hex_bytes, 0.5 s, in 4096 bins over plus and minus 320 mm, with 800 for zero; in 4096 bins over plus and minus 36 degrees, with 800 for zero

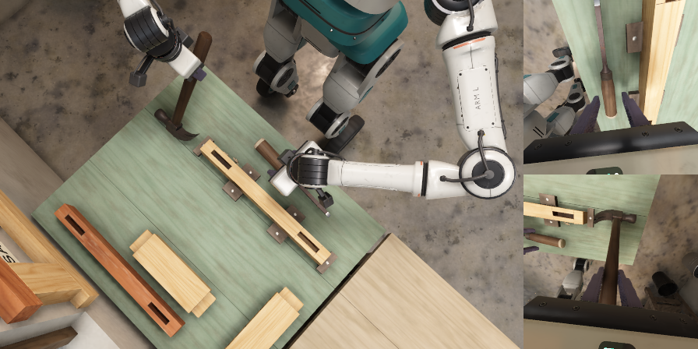R -154 949 453, 17 97 18, -73 1 69, 33. L 52 1084 256, -20 94 27, -69 5 -72, 52. Base. Camera 1144, 0 98 21, 100 0 0

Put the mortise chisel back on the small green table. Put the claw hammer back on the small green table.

86C8119E27F5990802D347C77F6760800800800976800800800
